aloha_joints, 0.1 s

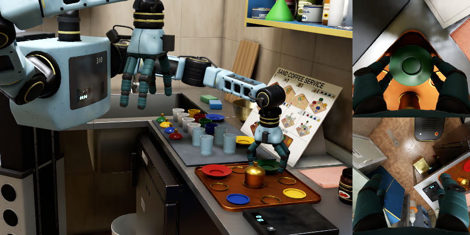R joints 149 52 -123 99 125 -102 -50, 423 -266 334, 0 0 -100, 0 100 0, 112, tips 19 -66 131, 19 66 131, -19 66 131, -19 -66 131. L joints 79 32 -85 61 -103 85 23, 600 253 29, 3 9 -100, 99 -11 2, 79, tips 19 47 131, 19 -48 131, -19 -45 131, -19 48 131. Torso joints 735. Base. Camera 786 -1048 526, -34 90 -27, 93 37 3
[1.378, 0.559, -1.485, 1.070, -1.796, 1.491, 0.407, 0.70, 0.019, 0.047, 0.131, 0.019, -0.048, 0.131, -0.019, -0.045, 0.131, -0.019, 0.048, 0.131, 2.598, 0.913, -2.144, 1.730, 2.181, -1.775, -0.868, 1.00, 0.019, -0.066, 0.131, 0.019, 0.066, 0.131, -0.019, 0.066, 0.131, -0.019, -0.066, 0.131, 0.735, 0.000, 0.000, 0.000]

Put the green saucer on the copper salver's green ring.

[1.370, 0.556, -1.488, 1.065, -1.800, 1.479, 0.407, 0.57, 0.018, 0.039, 0.131, 0.019, -0.033, 0.131, -0.019, -0.032, 0.131, -0.019, 0.034, 0.131, 2.598, 0.914, -2.144, 1.731, 2.181, -1.775, -0.868, 1.00, 0.019, -0.066, 0.131, 0.019, 0.066, 0.131, -0.019, 0.066, 0.131, -0.019, -0.066, 0.131, 0.735, 0.000, 0.000, 0.000]
